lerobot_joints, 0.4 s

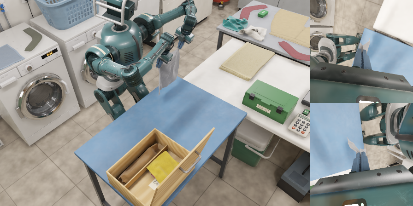R joints 103 13 -81 105 123 -96 6, 288 19 1093, -30 0 -96, -96 1 30, 3. L joints 110 64 -88 123 125 -109 -24, 291 250 1094, -29 0 -96, 96 0 -29, 3. Torso joints 397. Base. Camera 1047 -1008 2084, -43 55 -72, 81 59 -4
{"right_j1.pos": 103.3, "right_j2.pos": 13.2, "right_j3.pos": -81.1, "right_j4.pos": 104.5, "right_j5.pos": 122.8, "right_j6.pos": -96.3, "right_j7.pos": 6.4, "right_grip.pos": 2, "left_j1.pos": 110.1, "left_j2.pos": 63.6, "left_j3.pos": -87.8, "left_j4.pos": 123.2, "left_j5.pos": 124.7, "left_j6.pos": -109.1, "left_j7.pos": -24.1, "left_grip.pos": 2, "t1.pos": 396.6, "forward.pos": 0.0, "left.pos": 0.0, "turn_left.pos": 0.0}

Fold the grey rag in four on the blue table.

{"right_j1.pos": 103.3, "right_j2.pos": 13.2, "right_j3.pos": -81.1, "right_j4.pos": 104.6, "right_j5.pos": 122.9, "right_j6.pos": -96.3, "right_j7.pos": 6.4, "right_grip.pos": 4, "left_j1.pos": 110.1, "left_j2.pos": 63.6, "left_j3.pos": -87.8, "left_j4.pos": 123.2, "left_j5.pos": 124.7, "left_j6.pos": -109.2, "left_j7.pos": -24.1, "left_grip.pos": 4, "t1.pos": 396.6, "forward.pos": -3.6, "left.pos": -50.8, "turn_left.pos": -0.9}
